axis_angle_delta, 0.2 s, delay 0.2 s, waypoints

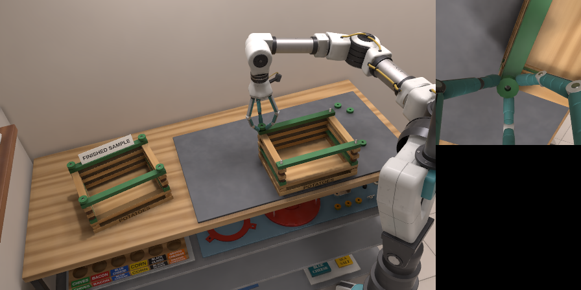R 594 -106 174, 0 0 -100, -75 67 0, 22, tips 0 -18 199, 15 9 199, -15 9 199. Base. Camera -151 800 1144, 55 -50 -66, -74 -67 -11

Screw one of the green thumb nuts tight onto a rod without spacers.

position: 0.0 0.1 0.2; rotation: 0.00 0.00 -1.00 59.8; gripper: 0.8; thumb: 0.0 2.0 -0.7; index: -2.7 -1.3 -1.2; middle: 2.3 -1.9 -1.1
base: 0.0 0.0 0.0
